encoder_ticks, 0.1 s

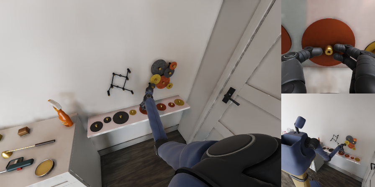R joints 25 9 17 79 20 -101 -118, 834 -529 14, 10 2 -99, 18 98 3, 31, tips 0 -28 158, 15 26 160, -15 26 160. Torso joints 937. Base. Head -30 38. Camera 132 -50 886, 68 -39 -62, -50 -87 0
2333,2155,2239,2950,2274,898,706,31,0,-28,158,15,26,160,-15,26,160,937,0,0,2048,1710,2477

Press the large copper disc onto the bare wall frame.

2335,2150,2247,2944,2271,905,703,30,0,-27,158,15,26,161,-15,26,161,937,0,0,2048,1710,2477
